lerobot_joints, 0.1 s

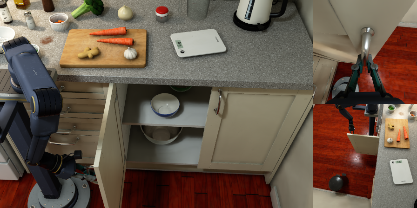R joints 54 77 -19 121 -65 -69 -11, 338 -233 220, 70 12 -70, 17 -99 1, 10. Camera 608 -814 1278, -3 67 -74, 100 5 0
{"j1.pos": 53.8, "j2.pos": 77.2, "j3.pos": -19.3, "j4.pos": 121.2, "j5.pos": -65.1, "j6.pos": -69.5, "j7.pos": -10.6, "grip.pos": 11}

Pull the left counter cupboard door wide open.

{"j1.pos": 53.0, "j2.pos": 77.8, "j3.pos": -20.6, "j4.pos": 121.5, "j5.pos": -65.3, "j6.pos": -70.7, "j7.pos": -10.6, "grip.pos": 1}
